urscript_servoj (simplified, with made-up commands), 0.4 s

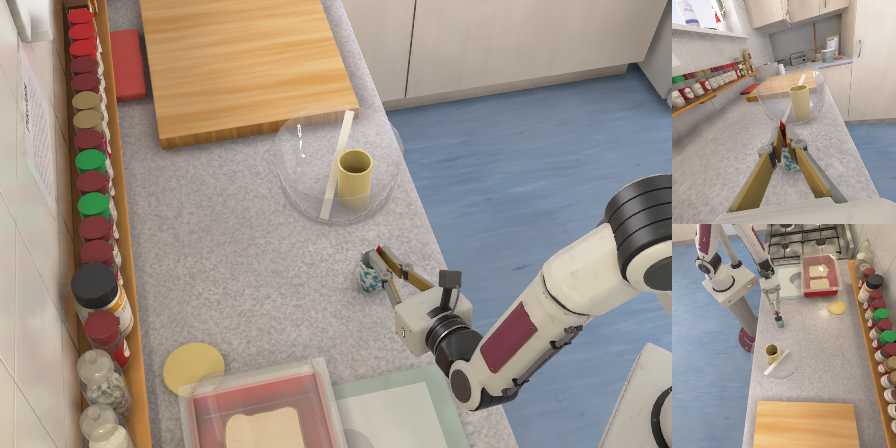R joints -33 31 133 69 -70 165, 556 56 102, 83 -51 -24, -53 -85 0, 9. Camera 248 727 1117, 31 -54 -78, -85 -52 1
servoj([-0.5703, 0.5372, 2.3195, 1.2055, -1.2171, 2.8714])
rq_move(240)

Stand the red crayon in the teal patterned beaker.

servoj([-0.5697, 0.5710, 2.3193, 1.1937, -1.2291, 2.9041])
rq_move(217)
